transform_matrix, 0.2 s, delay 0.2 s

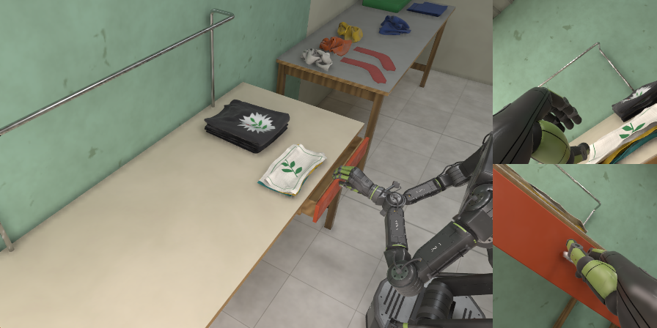R 537 -106 674, 82 3 -57, 57 2 82, 0, tips 64 96 80, 23 80 106, 5 84 111, -14 78 105, -34 105 101. L 525 138 929, 84 -9 -54, -54 6 -84, 29, tips 15 -25 124, 21 -68 126, 4 -68 125, -12 -68 121, -28 -71 109. Base. Camera 205 1360 1968, 40 -66 -63, -84 -54 3
right matrix: -0.037 0.565 0.824 0.537 0.999 0.018 0.032 -0.106 0.003 0.825 -0.565 0.674; gripper: 0.000; thumb: 0.064 0.096 0.080; index: 0.023 0.080 0.106; middle: 0.005 0.084 0.111; ring: -0.014 0.078 0.105; little: -0.034 0.105 0.101
left matrix: -0.108 -0.537 0.837 0.525 -0.994 0.058 -0.091 0.138 0.000 -0.842 -0.540 0.929; gripper: 0.029; thumb: 0.015 -0.025 0.124; index: 0.021 -0.068 0.126; middle: 0.004 -0.068 0.125; ring: -0.012 -0.068 0.121; little: -0.028 -0.071 0.109
base: 0.000 0.000 0.000

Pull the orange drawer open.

right matrix: -0.037 0.566 0.823 0.492 0.999 0.018 0.032 -0.105 0.003 0.824 -0.567 0.672; thumb: 0.063 0.097 0.079; index: 0.023 0.076 0.104; ring: -0.014 0.077 0.104; little: -0.031 0.105 0.101
left matrix: -0.107 -0.536 0.837 0.525 -0.994 0.059 -0.090 0.138 -0.001 -0.842 -0.540 0.929; middle: 0.004 -0.069 0.125; ring: -0.012 -0.069 0.121
